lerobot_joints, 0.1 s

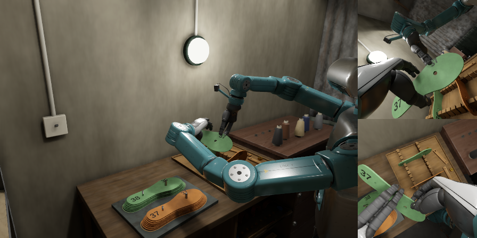R joints 119 1 -91 67 104 -87 153, 542 83 237, 7 69 -72, 13 -72 -68, 0, tips 15 41 124, 24 54 125, 6 55 125. L joints 81 35 -53 63 137 -70 -77, 600 123 222, 12 -67 -73, 4 74 -67, 71, tips 15 -4 125, 24 -91 126, 6 -90 125. Torso joints 264. Base. Camera 115 996 614, 55 -78 -30, -81 -58 0
{"right_j1.pos": 119.0, "right_j2.pos": 1.3, "right_j3.pos": -91.3, "right_j4.pos": 66.6, "right_j5.pos": 104.2, "right_j6.pos": -87.3, "right_j7.pos": 152.9, "right_grip.pos": 0, "right_thumb_x.pos": 15.1, "right_thumb_y.pos": 40.8, "right_thumb_z.pos": 124.1, "right_index_x.pos": 24.2, "right_index_y.pos": 54.4, "right_index_z.pos": 125.3, "right_middle_x.pos": 5.9, "right_middle_y.pos": 54.5, "right_middle_z.pos": 124.8, "left_j1.pos": 80.9, "left_j2.pos": 35.4, "left_j3.pos": -53.1, "left_j4.pos": 63.0, "left_j5.pos": 137.0, "left_j6.pos": -70.5, "left_j7.pos": -76.5, "left_grip.pos": 74, "left_thumb_x.pos": 15.3, "left_thumb_y.pos": -4.2, "left_thumb_z.pos": 124.7, "left_index_x.pos": 23.8, "left_index_y.pos": -90.9, "left_index_z.pos": 125.7, "left_middle_x.pos": 6.1, "left_middle_y.pos": -90.3, "left_middle_z.pos": 125.1, "t1.pos": 264.4, "forward.pos": 0.0, "left.pos": 0.0, "turn_left.pos": 0.0}

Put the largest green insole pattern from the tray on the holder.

{"right_j1.pos": 119.0, "right_j2.pos": 1.4, "right_j3.pos": -91.4, "right_j4.pos": 66.7, "right_j5.pos": 104.1, "right_j6.pos": -87.2, "right_j7.pos": 152.9, "right_grip.pos": 0, "right_thumb_x.pos": 17.2, "right_thumb_y.pos": 57.3, "right_thumb_z.pos": 117.4, "right_index_x.pos": 21.7, "right_index_y.pos": 44.3, "right_index_z.pos": 121.3, "right_middle_x.pos": 5.5, "right_middle_y.pos": 47.3, "right_middle_z.pos": 121.4, "left_j1.pos": 80.6, "left_j2.pos": 35.4, "left_j3.pos": -53.0, "left_j4.pos": 63.2, "left_j5.pos": 136.8, "left_j6.pos": -70.2, "left_j7.pos": -76.5, "left_grip.pos": 75, "left_thumb_x.pos": 15.3, "left_thumb_y.pos": -3.2, "left_thumb_z.pos": 124.7, "left_index_x.pos": 23.8, "left_index_y.pos": -90.4, "left_index_z.pos": 125.7, "left_middle_x.pos": 7.1, "left_middle_y.pos": -90.4, "left_middle_z.pos": 125.1, "t1.pos": 264.6, "forward.pos": 0.0, "left.pos": 0.0, "turn_left.pos": 0.0}
